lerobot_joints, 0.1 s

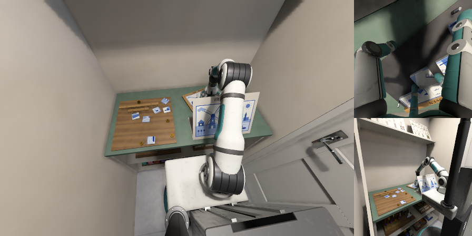R joints 16 52 75 -4 59 -31, 656 -187 33, -11 -3 -99, 95 29 -12, 116, tips 0 -65 147, 111 -36 131, 35 56 147, -35 57 147, -113 -37 129. Torso joints 644. Base. Head -8 56. Camera 14 176 778, 55 -8 -83, -13 -99 0
{"j1.pos": 16.0, "j2.pos": 52.1, "j3.pos": 75.0, "j4.pos": -4.2, "j5.pos": 58.6, "j6.pos": -30.9, "grip.pos": 73, "thumb_x.pos": 0.0, "thumb_y.pos": -65.1, "thumb_z.pos": 146.7, "index_x.pos": 111.3, "index_y.pos": -36.1, "index_z.pos": 130.7, "middle_x.pos": 35.3, "middle_y.pos": 56.1, "middle_z.pos": 146.7, "ring_x.pos": -34.8, "ring_y.pos": 56.5, "ring_z.pos": 146.8, "little_x.pos": -113.1, "little_y.pos": -36.6, "little_z.pos": 128.9, "t1.pos": 643.5, "forward.pos": 0.0, "left.pos": 0.0, "turn_left.pos": 0.0, "pan.pos": -7.7, "tilt.pos": 56.0}

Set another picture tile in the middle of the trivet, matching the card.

{"j1.pos": 18.3, "j2.pos": 53.2, "j3.pos": 72.6, "j4.pos": 0.8, "j5.pos": 63.0, "j6.pos": -36.2, "grip.pos": 74, "thumb_x.pos": 0.0, "thumb_y.pos": -64.7, "thumb_z.pos": 146.6, "index_x.pos": 113.2, "index_y.pos": -37.1, "index_z.pos": 129.0, "middle_x.pos": 38.3, "middle_y.pos": 53.6, "middle_z.pos": 146.7, "ring_x.pos": -36.8, "ring_y.pos": 55.1, "ring_z.pos": 146.3, "little_x.pos": -112.3, "little_y.pos": -36.9, "little_z.pos": 128.8, "t1.pos": 643.5, "forward.pos": 0.0, "left.pos": -0.1, "turn_left.pos": 0.0, "pan.pos": -7.8, "tilt.pos": 56.0}
